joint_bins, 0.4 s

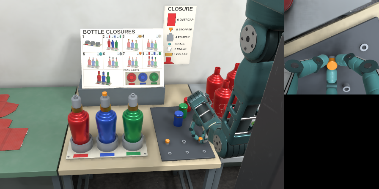R joints 0 1 91 -36 -73 -115, 417 -60 31, 0 0 -100, -50 87 0, 15, tips 0 -15 153, 14 8 153, -14 8 153. Torso joints 755. Base. Camera -422 391 839, 82 -18 -54, -19 -98 2

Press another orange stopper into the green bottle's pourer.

128 128 128 128 128 128 57 128 154 106 97 110 94 159 110 93 128 128 128 128
